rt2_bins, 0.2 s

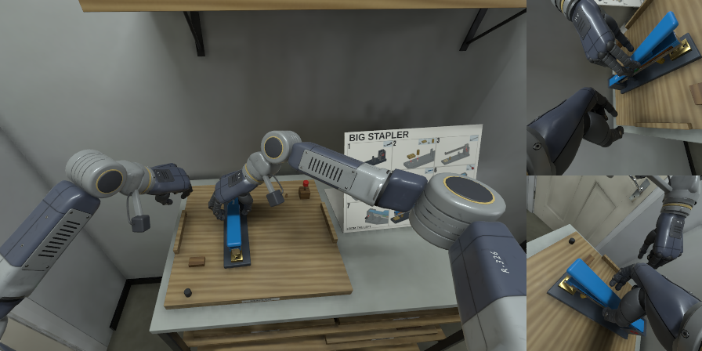R 508 127 128, 13 4 -99, -24 97 1, 43, tips 15 18 124, 24 76 126, 6 76 125, -10 41 64, -22 39 58. L 520 279 153, 32 27 -91, -64 77 0, 11, tips 15 -29 124, 15 -65 125, 6 -44 74, -10 -40 66, -22 -39 60. Base. Camera 118 10 610, 75 7 -66, 10 -100 0

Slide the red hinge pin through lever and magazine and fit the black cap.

0 128 128 137 128 128 128 141 128 128 128 128 128 128 128 128 128 128 128 129 128 128 128 128 128 128 128 128 128 225 128 128 128 128 128 128 128 128 128 128 128 128 128 128 128 128 128 128
